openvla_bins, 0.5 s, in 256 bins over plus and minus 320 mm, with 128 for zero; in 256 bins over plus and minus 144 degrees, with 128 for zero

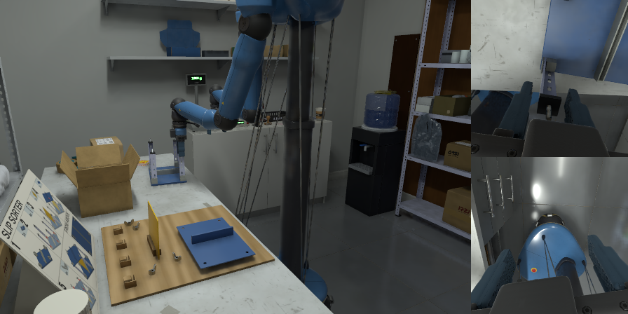R -107 -149 1877, 0 96 28, 79 -17 59, 94. L -261 -21 1573, -1 96 28, -28 -27 92, 43. Base. Camera 573, 0 -96 -28

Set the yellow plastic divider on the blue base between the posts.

128 128 128 128 128 128 255 128 107 110 128 124 127 85 128 128 128
